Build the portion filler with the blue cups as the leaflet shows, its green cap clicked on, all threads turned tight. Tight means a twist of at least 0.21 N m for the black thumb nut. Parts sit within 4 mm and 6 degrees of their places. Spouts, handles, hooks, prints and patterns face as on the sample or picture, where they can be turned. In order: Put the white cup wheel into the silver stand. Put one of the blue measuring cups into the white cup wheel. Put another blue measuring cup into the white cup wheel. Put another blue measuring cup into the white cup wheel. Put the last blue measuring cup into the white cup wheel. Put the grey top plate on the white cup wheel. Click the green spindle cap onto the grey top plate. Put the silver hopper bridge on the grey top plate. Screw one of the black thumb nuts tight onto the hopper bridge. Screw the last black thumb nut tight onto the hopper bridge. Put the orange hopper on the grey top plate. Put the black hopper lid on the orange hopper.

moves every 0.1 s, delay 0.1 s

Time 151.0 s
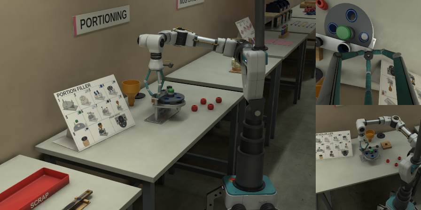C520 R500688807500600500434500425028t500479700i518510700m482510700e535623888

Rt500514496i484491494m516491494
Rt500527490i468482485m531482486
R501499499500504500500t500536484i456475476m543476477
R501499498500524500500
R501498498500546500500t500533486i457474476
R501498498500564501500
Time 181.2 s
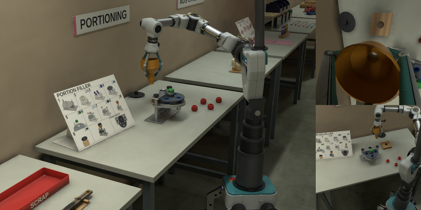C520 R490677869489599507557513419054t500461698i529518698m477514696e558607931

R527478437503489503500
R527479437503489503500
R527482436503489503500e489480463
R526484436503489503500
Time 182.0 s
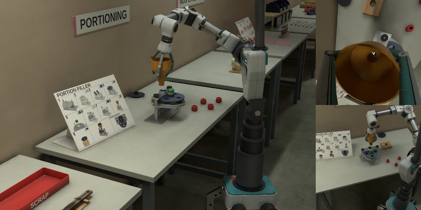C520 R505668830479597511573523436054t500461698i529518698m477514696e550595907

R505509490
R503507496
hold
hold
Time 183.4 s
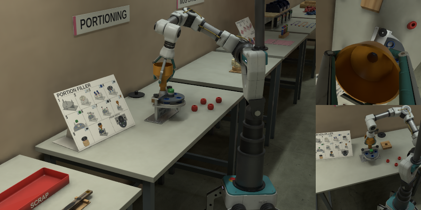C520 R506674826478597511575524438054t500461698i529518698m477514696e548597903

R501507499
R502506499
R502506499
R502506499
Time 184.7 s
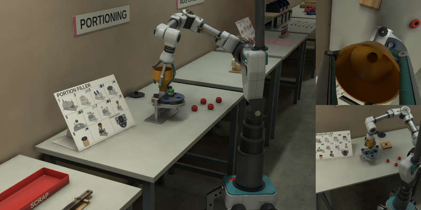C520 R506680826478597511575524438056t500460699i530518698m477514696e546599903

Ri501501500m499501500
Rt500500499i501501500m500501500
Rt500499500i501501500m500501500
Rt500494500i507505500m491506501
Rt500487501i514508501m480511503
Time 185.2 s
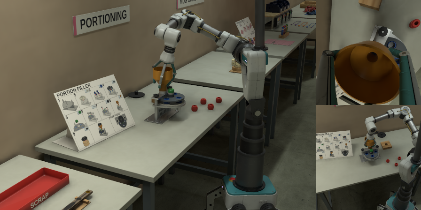C520 R506680826478597510575524438062t500456698i533519698m473516696e546599903

Rt500482501i520512501m473515503
Rt500484500i519510500m478512501
Rt500486500i514507500m486508500
Rt500486500i511506500m490506500
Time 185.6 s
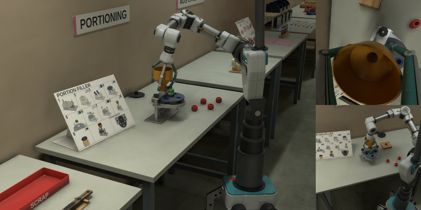C520 R506680826478597511575524438113t500437700i554532699m446531699e546599903

Rt500490500i508505500m492504500
Rt500496500i505503500m495503500
hold
hold
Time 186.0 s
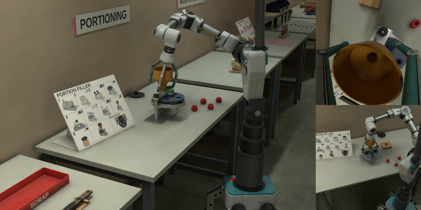C520 R506680826478597511575524438140t500423700i566538699m434538699e546599903

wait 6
R502494499500500498500
R503488499499500497500
R503480499497500494500
R504473499496500492500
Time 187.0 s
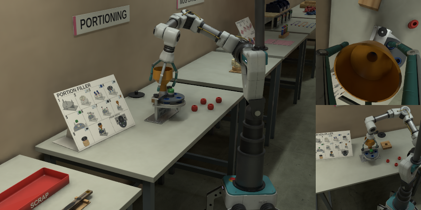C520 R506679826480597510575522438140t500423700i566538699m434538699e546599903

R504467498495500490500
R505463497494500488500e503497504
R505460497494500488500
R505457497494500488500
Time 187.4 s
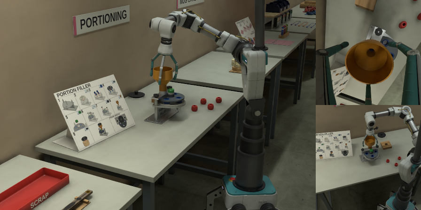C520 R508669825491599505577510437140t500423700i566538699m434538699e547599905

R504458498
R502460498
R502465498
R502470499
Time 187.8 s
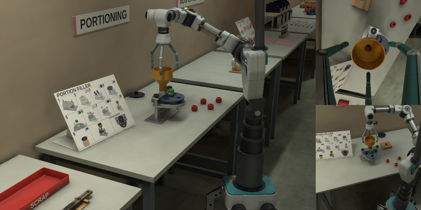C520 R509656825500600500578500437140t500423700i566538699m434538699e548596904

R502479499
R501487499
hold
hold
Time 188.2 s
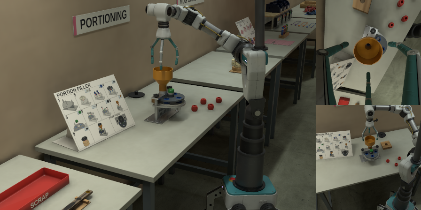C520 R510649825500600500578500437140t500423700i566538699m434538699e549593903

hold
hold
R500490502500502500500t500505500i494497500m505497500
R498482507500505500500t500511500i490494500m510494500
R491482522500508501500t500512500i489493500m511494500
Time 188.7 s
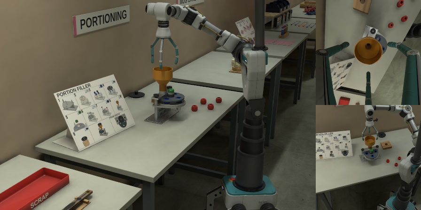C520 R509647825500600500576500435127t500430700i560535699m439535699e550592902

R484489538500511501500t500512500i489493500m511494500
R478504551500514501500t500512500i489494500m511494500
R475517557500515501500t500512500i489494500m511494500
R475527558500516502500t500512500i489494500m511494500e509518539
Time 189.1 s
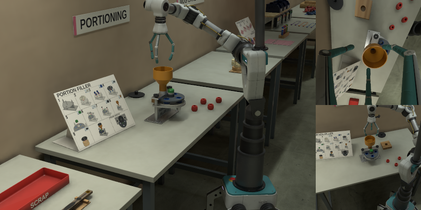C520 R504645837499600500568501427098t500444700i548527699m452528699e552593908

R476532557500516502500t500512500i489494500m510494500e510519538
R477534556500516502500t500512500i490494500m510494500e510520536
R477535555500516502500t500512500i490494500m510494500e509521533
R477536555501515502500t500503500i497498500m503498500e509521530
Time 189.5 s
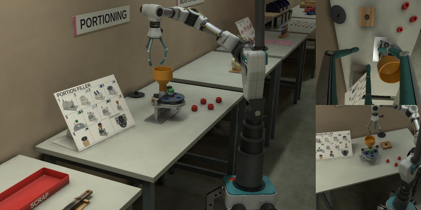C520 R496656856497600500554501416066t500461700i534520699m466520699e555598920

R477536555501515502500t500508498i490494498m510494498
R477536555501515502500t500503500i497499500m503498500
R476535555501516502500t500506499i494497499m506496499
R476535555501516502500t500499501i502501501m498501501
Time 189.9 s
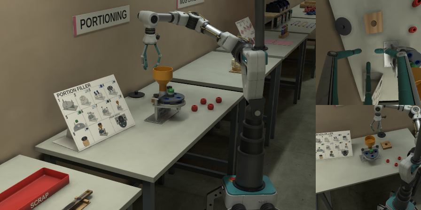C520 R487668874496600501539502408050t500468699i526515699m473516699e558605930

R476535554501516502500
R477536554501516502500
R477537554501516502500
R478538553501516502500
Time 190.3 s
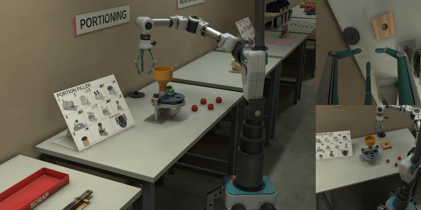C520 R479680892494600502522504403052t500468700i527516699m472516699e560612935

R478541551501515502500e500521508
R480545548501511502500e498521506
R481549544501508502500
R485551536
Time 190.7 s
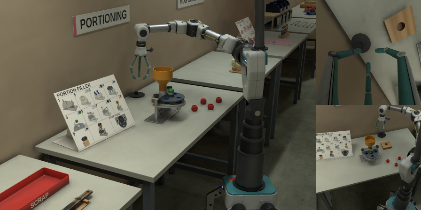C520 R472693908493600504507504400052t500468700i528516699m472516699e560618938

R489551528
R493542517
R497531509
R500517502
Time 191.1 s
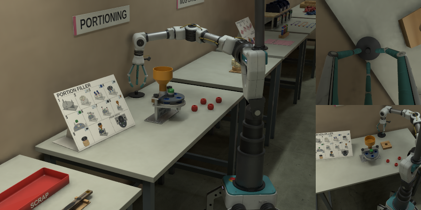C520 R468709918493600504504505400052t500468700i528516699m472516699e559626939

R501508500
R501502499500500500500
R501500499
hold
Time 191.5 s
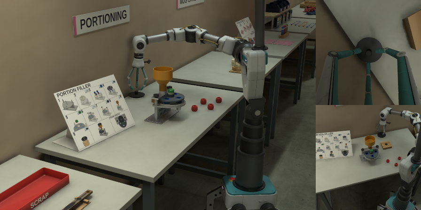C520 R467713918493600505504505400052t500468700i528516699m472516699e559628940

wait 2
R501504499t500505500i496498500m504498500
R501510498
R500516499t500505500i496498500m504498500
R499518499t500505500i496498500m504498500
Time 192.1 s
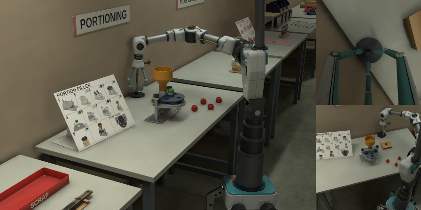C520 R467715918493600504504505400043t500472700i524514699m475514699e558629939

R500515499t500505500i497498500m504498500
R500511498t500505500i497498500m504498500
R501505498500499501500t500505500i497498500m504498500
Rt500505500i497498500m504498500
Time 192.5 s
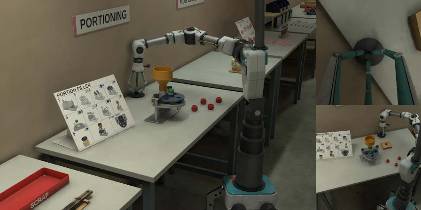C520 R467720918493600504504505400032t500479700i520512699m480512699e557631939

Rt500505500i497498500m504497500
R501498500500500500500t500505500i497498500m504497500
Rt500505500i497498500m504498500
R501498499t500505500i497498500m504498500
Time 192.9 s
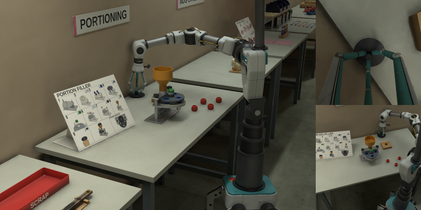C520 R467721918492600504505505400021t500485700i516509699m485509699e558631939

Rt500502499i499499500m502499499
Rt500508497i490494497m510493496
Rt500515494i481489493m519488492
Rt500519492i476486489m524485489
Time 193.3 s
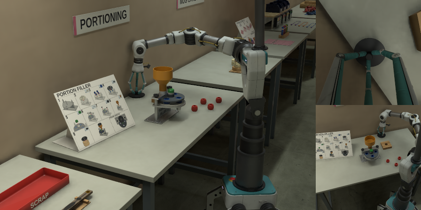C520 R467721918492600504505505400018t500487699i515508699m486508699e557631939

hold
Ri477487490
R501493499t500517494
R501483499500499500500
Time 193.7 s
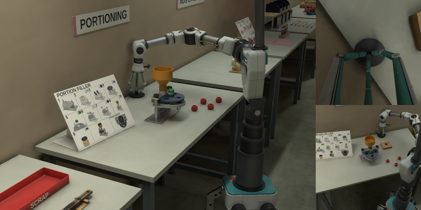C520 R467721918492600504505505400017t500488698i514508699m487508699e557631939

R502468499500496500500
R502451497500493500500
R505439493500490500500e504476500
R507432486500489500500
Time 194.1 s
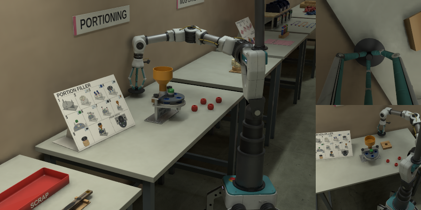C520 R467711918492600504510504401017t500488698i514508699m486508699e558629939

R512432477500488500500
R516435468500488500500
R519440460500488500500
R522446454500488499500
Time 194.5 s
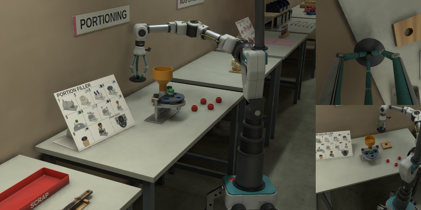C520 R471687909491600502524504403017t500488698i514508699m486508699e561617939

R524451449500488499500
R525455446500488499500e499478489
R526458443500488500500
R527460442500488500500
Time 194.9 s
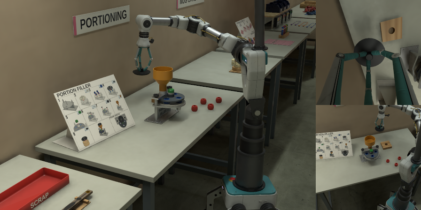C520 R478673892492600501537504407017t500488698i514508699m486508699e561610936

R528462441500488500500
R528462441500488499500
R528462441500488499500
R527462441500488499500i476487489m524487489
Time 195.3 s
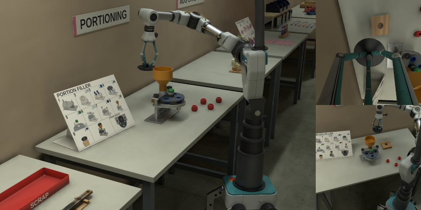C520 R486662876492600500547504412017t500488698i514509699m486508699e560605932

R528462441500488500500
R527463441500488500500e494478473
R528463441500488500500
R528464441500488500500
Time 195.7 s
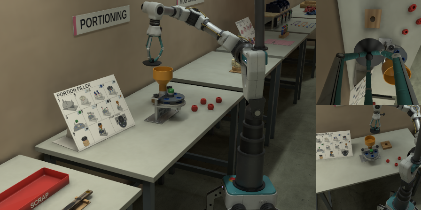C520 R494650857492600500559505419017t500488698i514509699m487508699e558598924

R528467440500487499500
R529472438500487499500
R528485441500488499500
R525503446500489500500
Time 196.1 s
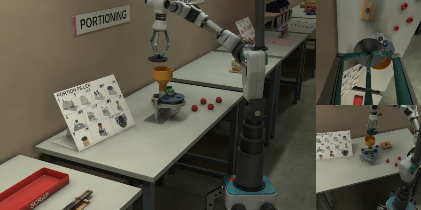C520 R503641838492600499570504428017t500488698i514509699m487508699e555591913

R519518460500491500500
R512523475499493500500
R506519489
R503512496499498500500
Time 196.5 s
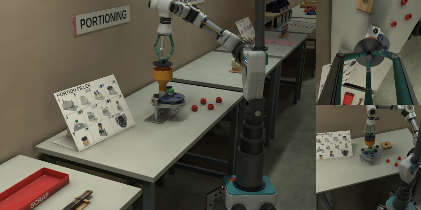C520 R509645825493600498576505436017t500488698i514509699m487508699e552591905

R502506499t500516494
hold
hold
hold
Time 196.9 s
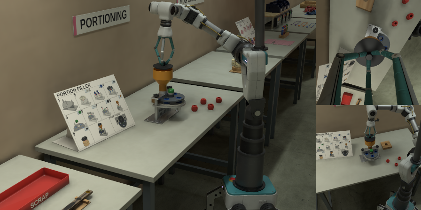C520 R509648825493600498577504436017t500488698i514509699m487508699e551592906

hold
R501500499
R501502499500500499500
R501504500
R501505500
R501505499500500499500t500515495i475488489m525486489
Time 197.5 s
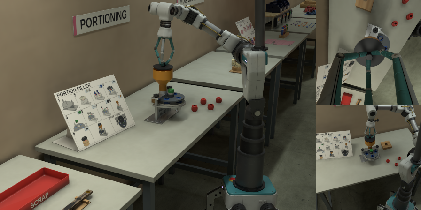C520 R509649825493600497577503436017t500488698i514509699m487508699e551593906

R501505499
R501505498e500501502
R501505499
R502505499
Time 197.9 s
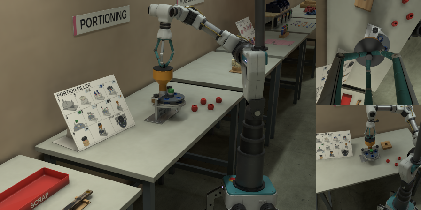C520 R509651825494600497577503436017t500488699i514509699m487508699e551594906

R502503499
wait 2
R501500499t500508497i487494495m513494495
R501499500t500500501i500500501m500500501
Rt500499500i501500500m499500500
Rt500499500i501501500m499500500
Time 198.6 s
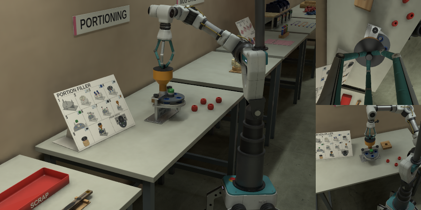C520 R509652825494600497577503436020t500487699i515509699m485509700e551593906

R501499499t500498499i501501499m499501499
Rt500497500i502501500m498501500
Rt500494500i504502500m496502500
Rt500494500m498501500
R502495499t500493500i504502500m496502500
